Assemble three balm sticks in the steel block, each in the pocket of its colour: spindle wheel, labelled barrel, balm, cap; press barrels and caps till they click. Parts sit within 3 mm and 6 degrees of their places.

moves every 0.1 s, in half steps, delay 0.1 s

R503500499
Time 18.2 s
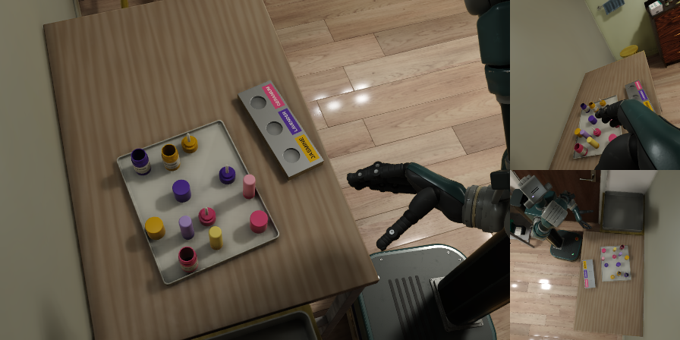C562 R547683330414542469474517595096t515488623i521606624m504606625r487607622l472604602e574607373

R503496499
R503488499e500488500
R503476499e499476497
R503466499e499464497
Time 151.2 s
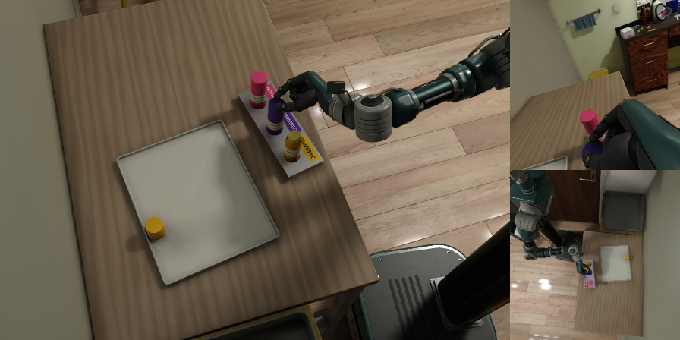C562 R517736416418557501501500600004t516533624i516560625m506544574r490540566l478539560e632709424

R503520497t498500500
R504526495
R504532495i498501500
R504536495t495499501i498500500
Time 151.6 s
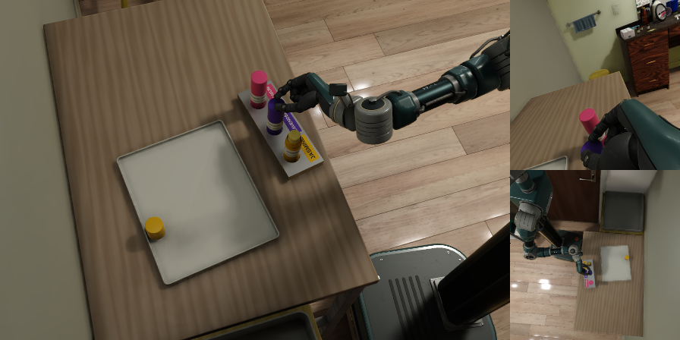C562 R518737416417556501501499600004t518534624i517561625m506544574r490540566l478539560e632710423

R504538495
Rt494499500e498500499
Rt492498500i496500500
R502530496t491498500
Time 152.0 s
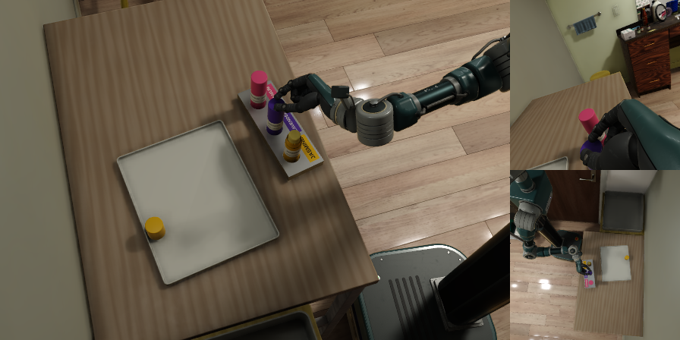C562 R518737416416554501501498600003t519534625i518561625m506544574r490540566l478539560e632709423

R502520496
R502512496t491499500
R500502496t491499499i497501500
R500492496t491499499i497502500
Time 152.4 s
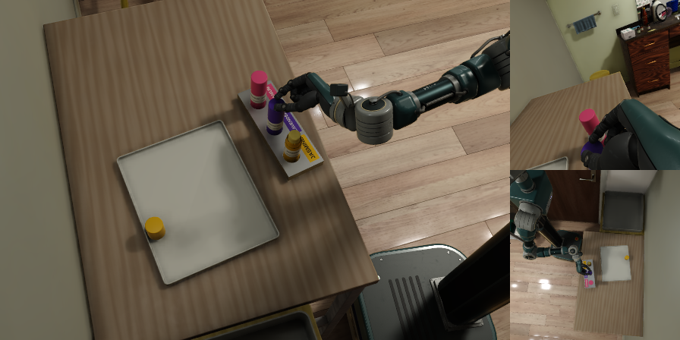C562 R518736416417555501501499600004t517533625i516560625m506544574r490540566l478539560e632709424

R499480497e493498506
R501478498i499500500e494496508
Rt502500500i500499500e496498505
Rt506501501
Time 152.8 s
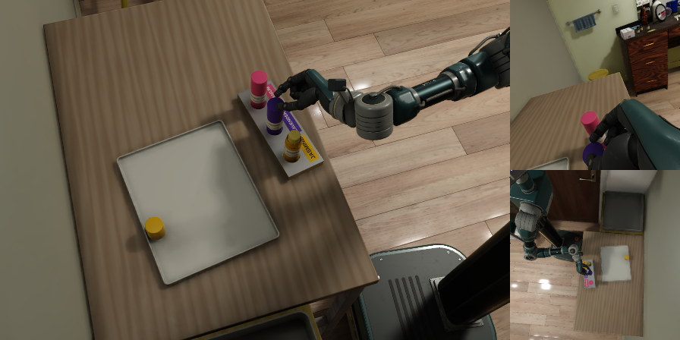C562 R517733416418557501501500600005t508532624i515561626m506544574r490540566l478539560e631709424

hold
hold
R489492485500498500500t502495500i500505500
R474490468500496500500t501489500i499511500
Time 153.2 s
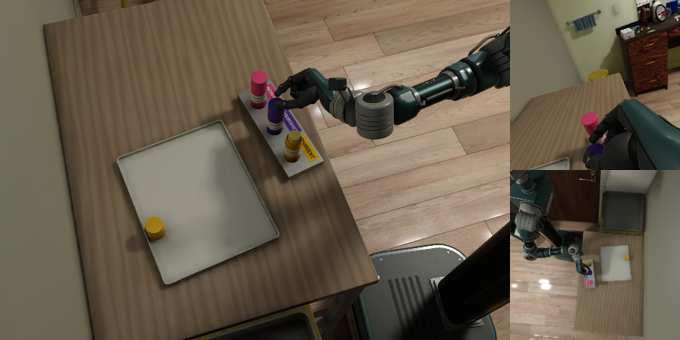C562 R517733416418557501501500600004t514533625i515560626m506544574r490540566l478539560e630710424

R454498444500492500500t501485500i500516500
R439506427500488500500t500487500i500513500e437518465
R430510419500486500500e429516462
R428512418500486500500e429514458
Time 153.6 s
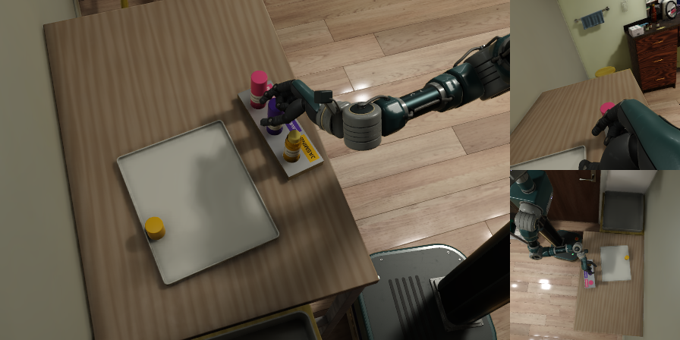C562 R508733405418557496495500600026t515519625i515576626m506544574r490540566l478539560e622713419

R430512417500486500500e430510454
R430510417500486500500e433506453
R430510417500486500500e433502453
R430510419500486500500e434496451
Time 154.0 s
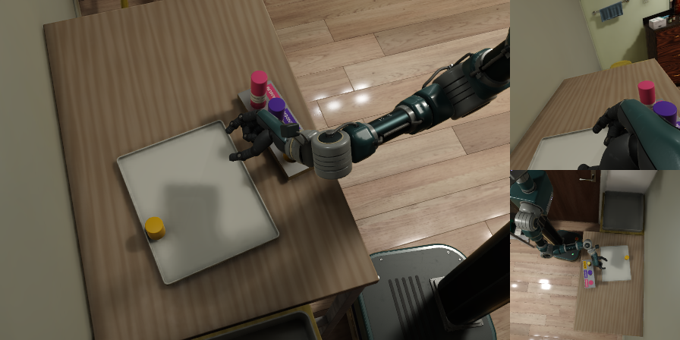C562 R491735387419558488485500599031t515515625i515578626m506544574r490540566l478539560e606715408

R430510419500486500500e434492451
R431512420500484500500e434488449
R433512421500486500500e434482449
R437510426500488500500
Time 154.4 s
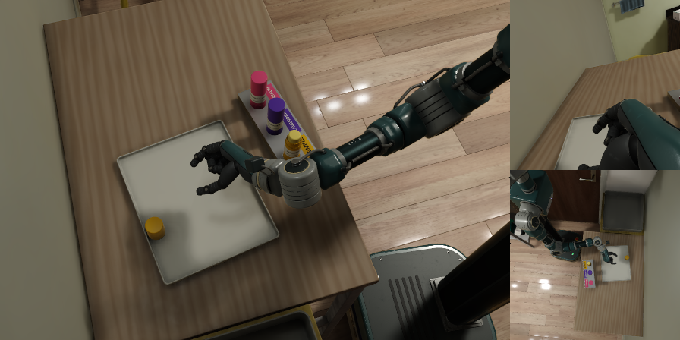C562 R475738369421558479474500597031t515515625i515578626m506544574r490540566l478539560e591714397

R454516444500490500500
R473520465500494500500
R491512485
hold
